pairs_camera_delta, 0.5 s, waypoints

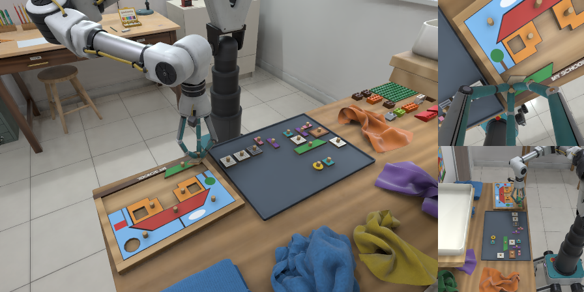R -60 22 758, 1 77 64, -87 -31 38, 7, tips 0 -10 198, 9 5 199, -8 4 199. Base. Camera 1288, -1 -77 -64

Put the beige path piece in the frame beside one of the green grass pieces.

position x=-118 y=+38 z=-36 rotation rx=-0.2 ry=+18.7 rz=+15.6 grip=-7 thumb thumb_x=+0 thumb_y=+8 thumb_z=-3 index index_x=-12 index_y=-7 index_z=-5 middle middle_x=+13 middle_y=-6 middle_z=-5 | base forward=+0 left=+0 turn_left=+0.0
